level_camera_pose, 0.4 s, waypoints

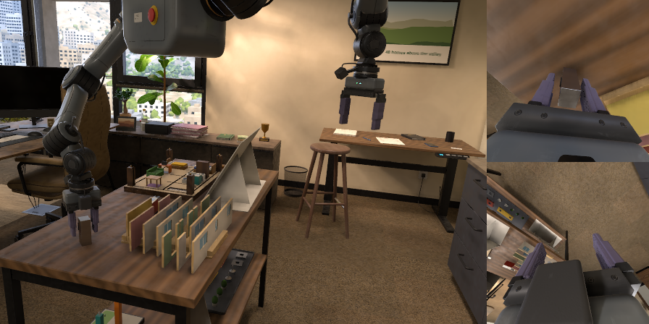R 331 142 1051, 0 100 0, 63 0 -78, 94. L -445 498 1034, 0 100 1, 82 0 57, 50. Base. Camera 544, 1 25 97, 100 -5 0
R583535513500600500563500422094 L389624508500600501582500557050 B500500500

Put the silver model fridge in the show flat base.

L389627508500600500582500557050
